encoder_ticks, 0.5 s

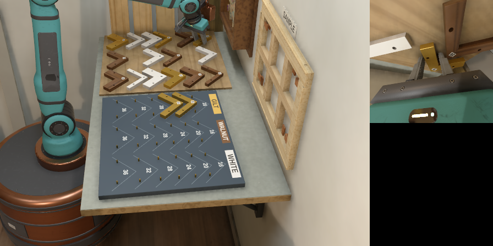R joints -3 0 107 15 55 -40, 717 78 27, 30 22 -93, -60 80 0, 36. Camera 254 -1600 946, 18 76 -62, 97 -23 0
2016,2052,3263,2215,2672,1588,36

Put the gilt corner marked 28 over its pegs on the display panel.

2018,2047,3243,2211,2697,1594,0
